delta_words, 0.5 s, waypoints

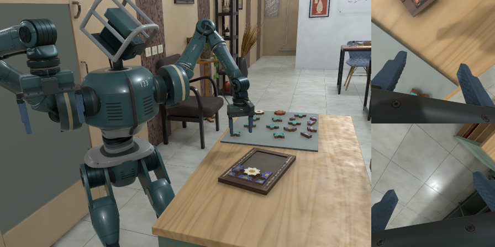R -325 231 725, 0 100 0, 87 0 50, 110. L 221 503 1329, 2 100 -1, -99 2 -11, 74. Base. Camera 1384, -2 32 95, 100 5 0

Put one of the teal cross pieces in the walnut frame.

R right 0 L left 5 down 15 away 130 ccw 26 tipleft 1 B500500500
